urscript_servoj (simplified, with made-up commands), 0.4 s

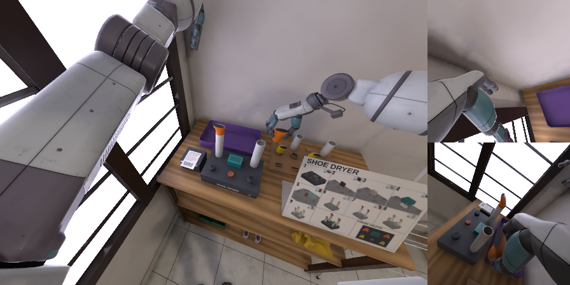R joints 108 74 -104 109 112 -52 -40, 591 -322 276, 0 -1 -100, 40 92 -1, 33, tips 22 30 153, 34 83 155, 9 84 155. L joints 106 -5 -36 28 22 -101 13, 923 47 549, -26 23 -94, -96 -4 26, 119, tips 21 14 152, 30 -130 154, 6 -130 154. Torso joints 551. Base. Camera 132 -4 712, 69 -3 -72, -5 -100 0
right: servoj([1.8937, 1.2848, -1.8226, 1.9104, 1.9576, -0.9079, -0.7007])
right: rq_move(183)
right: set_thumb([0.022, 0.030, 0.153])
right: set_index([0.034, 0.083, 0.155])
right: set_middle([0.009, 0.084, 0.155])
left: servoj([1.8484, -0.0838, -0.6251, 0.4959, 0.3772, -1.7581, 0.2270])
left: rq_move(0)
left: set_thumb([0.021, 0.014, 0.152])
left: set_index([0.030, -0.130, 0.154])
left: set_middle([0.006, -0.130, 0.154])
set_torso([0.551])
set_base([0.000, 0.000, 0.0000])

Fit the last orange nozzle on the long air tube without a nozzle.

right: servoj([1.9024, 1.2341, -1.7971, 2.0197, 1.8607, -0.8734, -0.4906])
right: rq_move(215)
right: set_thumb([0.023, 0.048, 0.149])
right: set_index([0.033, 0.075, 0.152])
right: set_middle([0.008, 0.074, 0.151])
left: servoj([1.8478, -0.0849, -0.6255, 0.4945, 0.3769, -1.7564, 0.2274])
left: set_thumb([0.021, 0.013, 0.152])
set_base([0.000, 0.000, 0.0005])
